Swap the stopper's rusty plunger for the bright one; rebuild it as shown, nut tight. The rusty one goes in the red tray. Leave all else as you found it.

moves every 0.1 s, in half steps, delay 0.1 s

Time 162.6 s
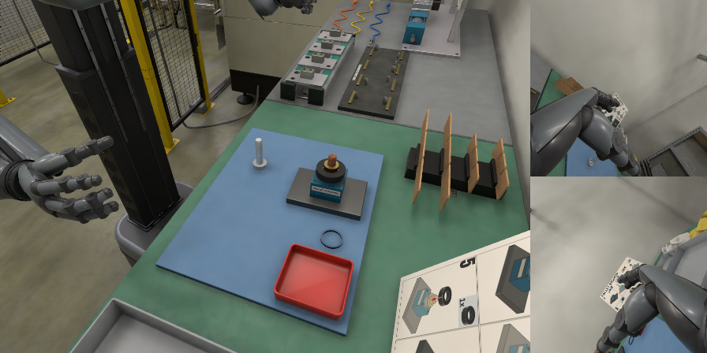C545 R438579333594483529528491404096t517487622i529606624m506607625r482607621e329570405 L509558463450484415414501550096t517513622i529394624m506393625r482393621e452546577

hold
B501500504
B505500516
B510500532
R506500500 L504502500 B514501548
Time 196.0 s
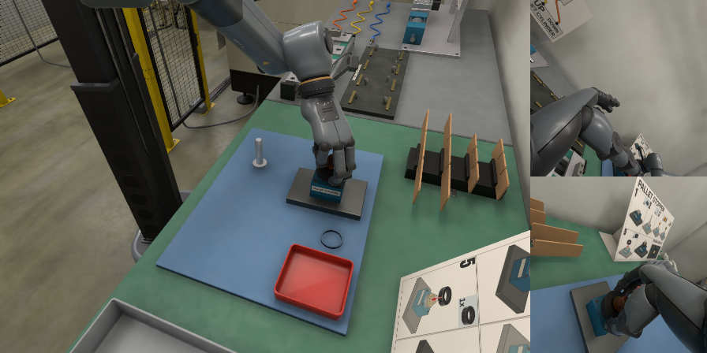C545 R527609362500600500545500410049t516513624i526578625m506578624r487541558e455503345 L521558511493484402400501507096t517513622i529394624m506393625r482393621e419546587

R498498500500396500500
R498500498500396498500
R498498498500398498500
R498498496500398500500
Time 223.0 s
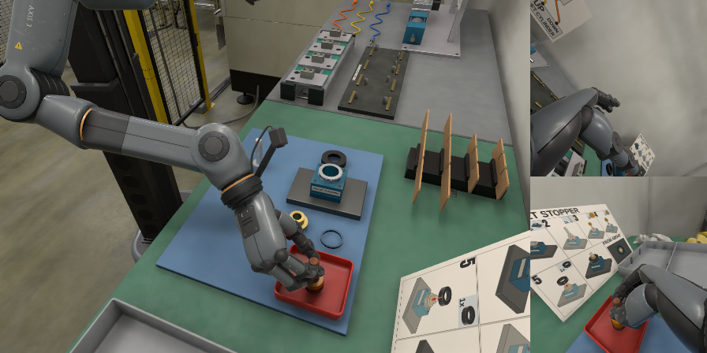C545 R513611311569572494491500400008t517534623i525559624m506559623r487542557e398571369 L521557511493484402400501507096t517513622i529394624m506393625r482393621e419546587

R500500500t500501500i500499500m500499500
Rt500499500i500501500m500501500
Rt500499500i500502500m500502500
Rt500499500i500502500m500502500
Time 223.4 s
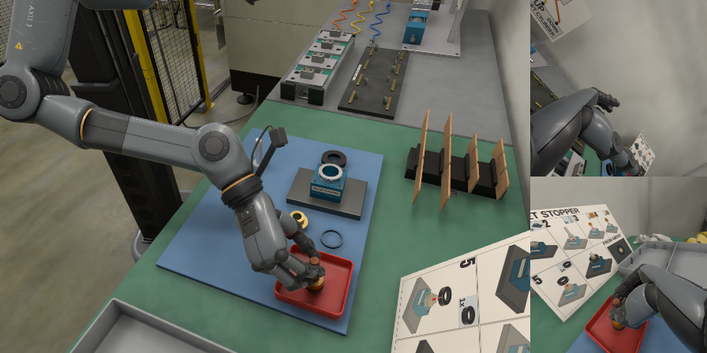C545 R513611311569572494491500400012t517531623i525561625m506560624r487542557e398571369 L521557511493484402400501507096t517513622i529394624m506393625r482393621e419546587

Rt500498500i500502500m500503500
Rt500493500i501507500m500507500r500499503
Rt500492500r500499505
Rt500493500m500505501r500498506
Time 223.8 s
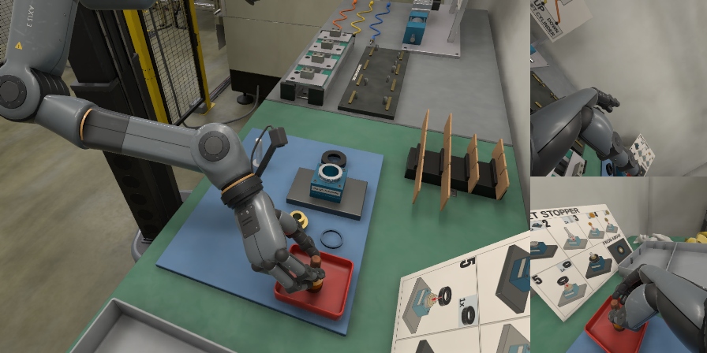C545 R513611311569572494491500400025t517526623i525567625m506566624r487541560e398571369 L521557511493484402400501507096t517513622i529394624m506393625r482393621e419546587

Rt500498500i500502500r500499506
R500490500t500501500
R500472500m500501500r500500503
R498458502
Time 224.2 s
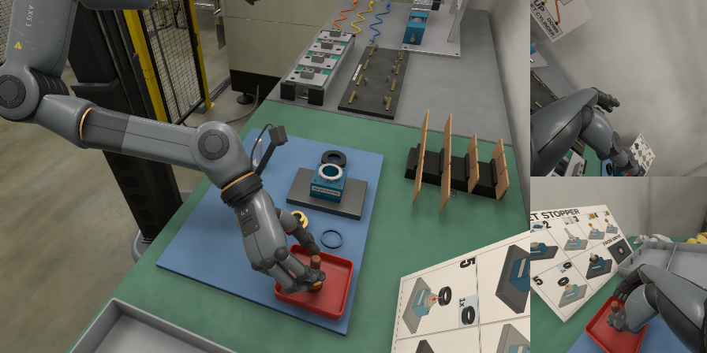C545 R513609311569572494491500400028t517524623i525569625m506569625r487540566e398570369 L521557511493484402400501507096t517513622i529394624m506393625r482393621e419546587

R496452506500498500500
R490458518500496500500e478480488
R478472542500492500500e460480500
R467486564498486500500e446482515
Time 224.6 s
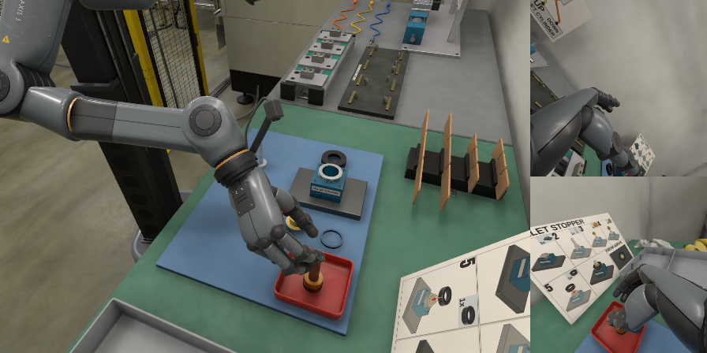C545 R511600316570572496494500400028t517524623i525569625m506569625r487540567e392566367 L521558511493484402400501507096t517513622i529394624m506393625r482393621e419546587

R459494578500480500500
R455498586500474500500
R455500588500472500500
R455502588500470500500e432460527
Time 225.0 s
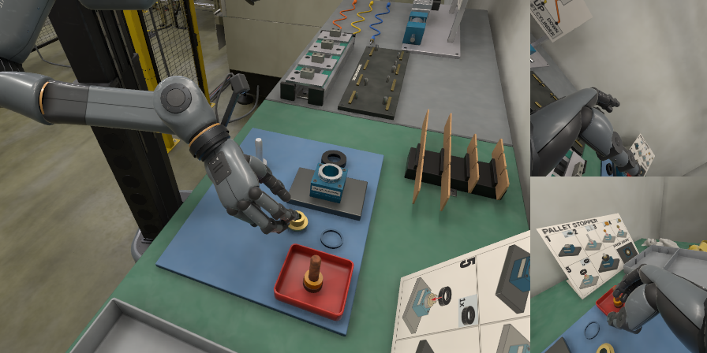C545 R501599334569572507511500401028t517524623i525569625m506569625r487540567e378561374 L521557511493484402400501507096t517513622i529394624m506393625r482393621e419546587

R457502586500470500500e436452523
R457502586502470500500
R455502588502468500500
R455502588500470500500
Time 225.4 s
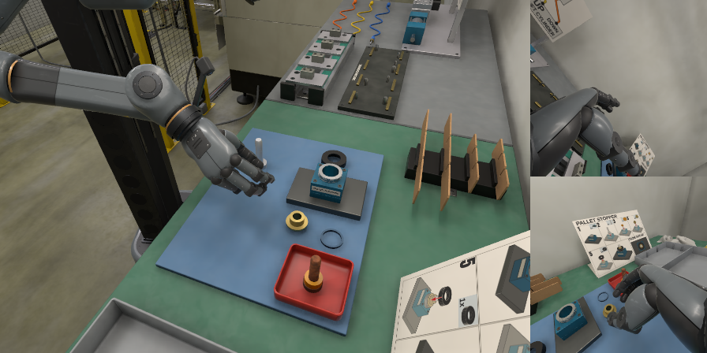C545 R491600354565572523533500406028t517524623i525569625m506569625r487540567e365551380 L521557511493484402400501507096t517513622i529394624m506393625r482393621e419546587

R455500588500472500500
R457504586500474500500e460456532
R461512578500478500500
R469522560502484500500
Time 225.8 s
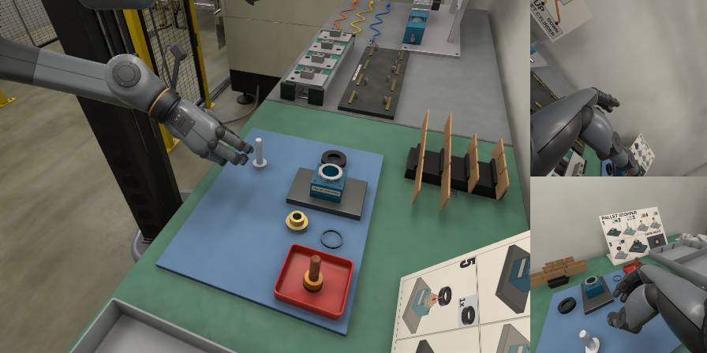C545 R482601373560572534550499413028t517524623i525569625m506569625r487540567e356543388 L521557511493484402400501507096t517513622i529394624m506393625r482393621e419546587

R482530536502490500500
R492528516502492500500
R498516504
hold
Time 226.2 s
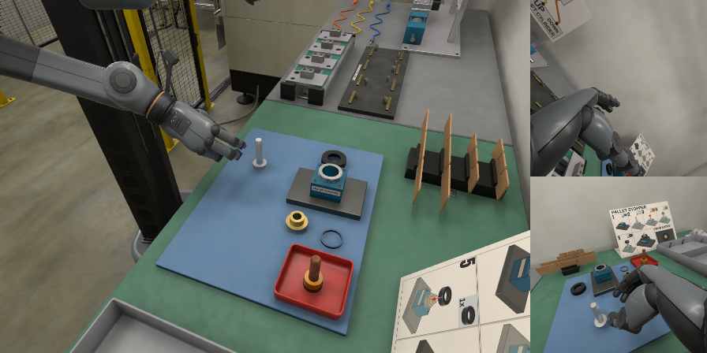C545 R479605378558572538555500416028t517524623i525569625m506569625r487540567e355544392 L521557511493484402400501507096t517513622i529394624m506393625r482393621e419546587

hold
hold
R512506506
R524514512
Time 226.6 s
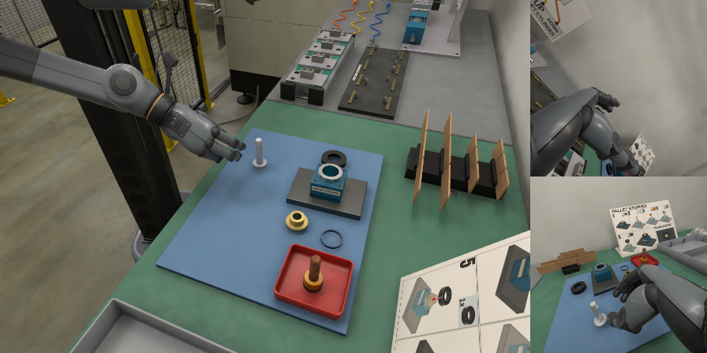C545 R480606379558572538555500416028t517524623i525569625m506569625r487540567e355545392 L521557511493484402400501507096t517513622i529394624m506393625r482393621e419546587

R534522518
R540524522
R536520522
R528514518e522530496
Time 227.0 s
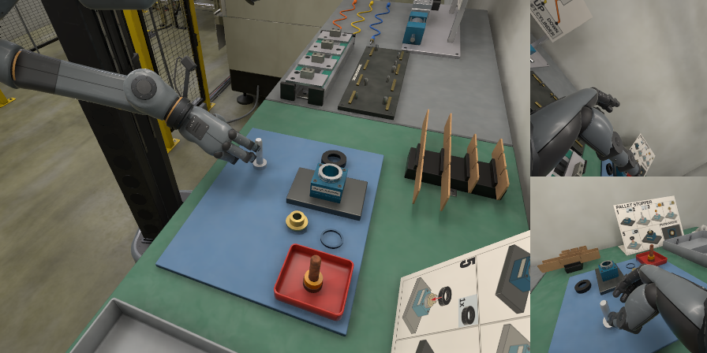C545 R488611383558572538555500416028t517524623i525569625m506569625r487540567e361554392 L521557511493484402400501507096t517513622i529394624m506393625r482393621e419546587

R522510514e518522496
R516508510e514518498
R508506506e508510500
R504502502e502504500
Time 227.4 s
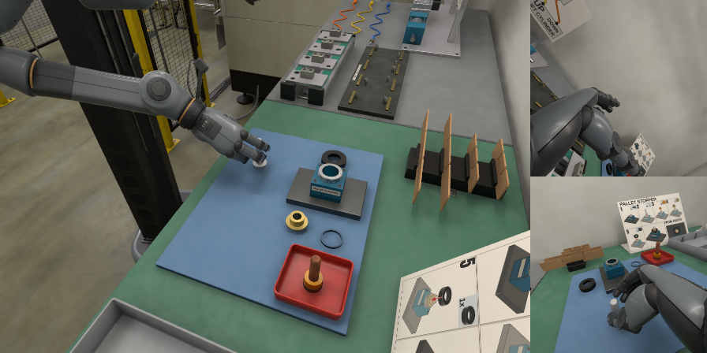C545 R492613385558572538555500416028t517524623i525569625m506569625r487540567e364558391 L521558511493484402400501507096t517513622i529394624m506393625r482393621e419546587

hold
hold
Rt500503500i500496500m500497500
Rt500505500i499494500m500495500
Ri499494500m500495500
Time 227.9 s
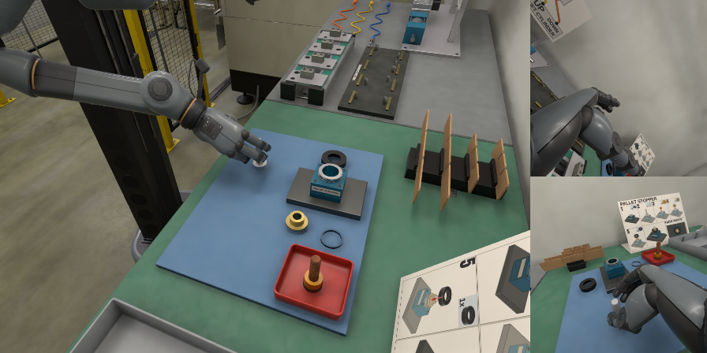C545 R492613385558572538555500416025t517526623i525566625m506568625r487540567e364558391 L521557511493484402400501507096t517513622i529394624m506393625r482393621e419546587

Rt500504500i499494500m500495500
Rt500504500i499494500m500495500
Rt500501500m500495500
Rm500499500
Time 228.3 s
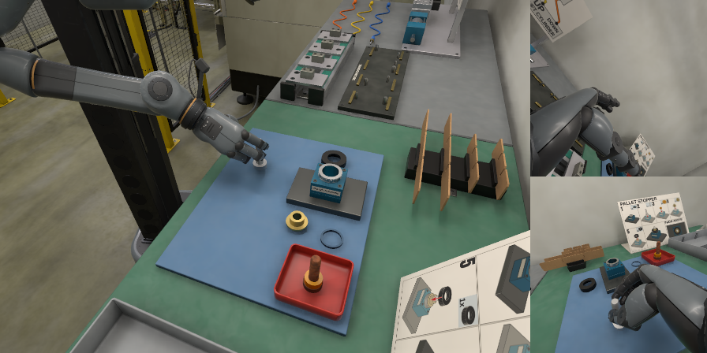C545 R492613385558572538555500416013t517530624i525559625m506561625r487540567e364558391 L521557511493484402400501507096t517513622i529394623m506393625r482393621e419546587

R500500500t501507498i500496498m500498498r500500499
Rt501514496i500494497m500496497r500500497
Rt501512496
Rt501511497i499493498m500497499r500500497
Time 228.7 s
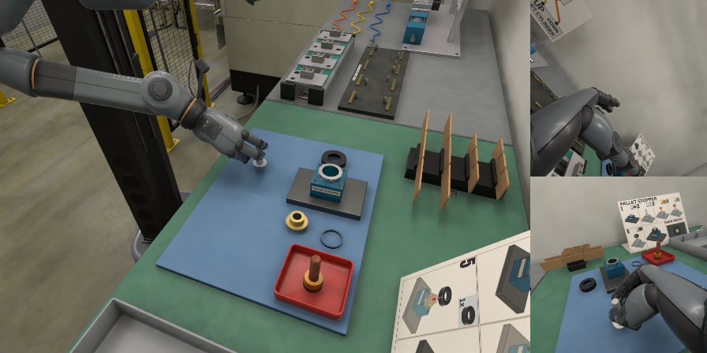C545 R492613385558572538555500416010t517532623i525558624m506558623r487540565e364558391 L521557511493484402400501507096t517513622i529394624m506393625r482393621e419546587

Rr500500497
Rr500500497
Rr500500497
hold
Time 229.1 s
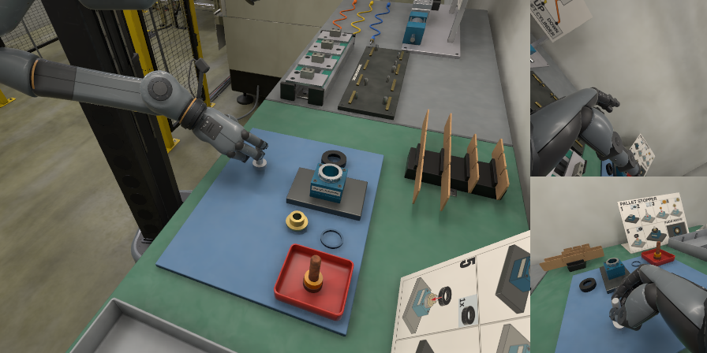C545 R492613385558572538555500416009t516532623i525558625m506558623r487540561e364558391 L521557511493484402400501507096t517513622i529394624m506393625r482393621e419546587

R500496500r500501497
R500482500
R500460500500502500500
R502436498500506500500r500501499e494480480
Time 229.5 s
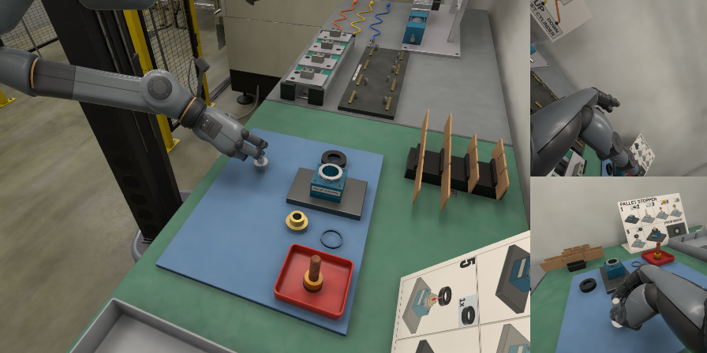C545 R492610385558572538555500416009t516533623i525558625m506558623r487541558e363557390 L521558511493484402400501507096t517513622i529394624m506393625r482393621e419546587

R508420494498510500500t503510497e498482474
R522424486500512500500t503512497i499491497m500496499r500501499e514498468
R540436476500512500500t503514496m500495498r500501499e534518462
R560460461500514500500i499490497e558540457
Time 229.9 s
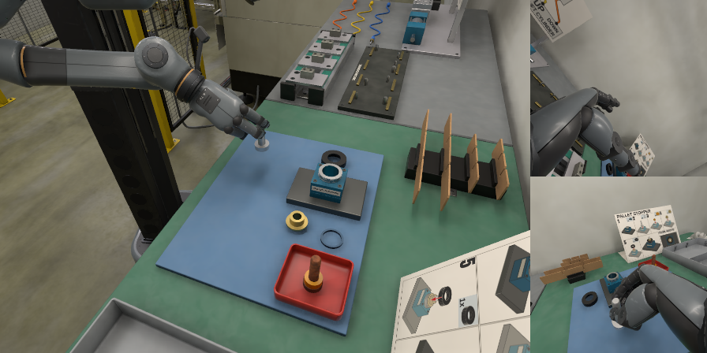C545 R495595383561572533548500412009t516533623i525558625m506558623r487542557e366556383 L521557511493484402400501507096t517513622i529394623m506393625r482393621e419546587

R574482451500518500500e578554461
R581494445500518500500i499490496e588558465
R581498447500518500500e592552471
R577498449500516500500e588542475
